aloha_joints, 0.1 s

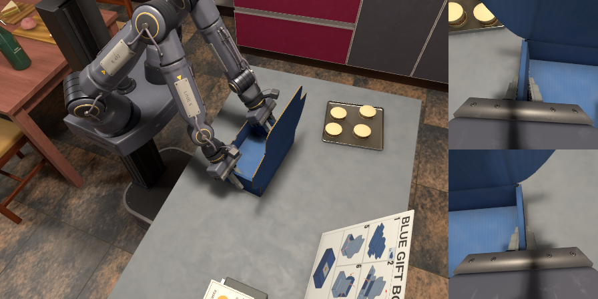R joints -43 65 -45 111 -33 -15 58, 536 -131 876, 55 -2 -84, -3 -100 0, 9. L joints -38 60 -35 109 -4 -11 23, 547 104 885, 56 -2 -83, -2 -100 1, 20. Torso joints 584. Base. Camera 830 -576 1759, -37 48 -79, 86 50 -10
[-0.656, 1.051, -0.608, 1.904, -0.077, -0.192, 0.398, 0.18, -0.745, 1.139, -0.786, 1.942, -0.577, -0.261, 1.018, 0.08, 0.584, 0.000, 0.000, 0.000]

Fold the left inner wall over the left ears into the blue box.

[-0.650, 1.044, -0.614, 1.904, -0.082, -0.182, 0.393, 0.08, -0.761, 1.180, -0.809, 1.945, -0.543, -0.305, 1.018, 0.06, 0.583, 0.000, 0.000, 0.000]
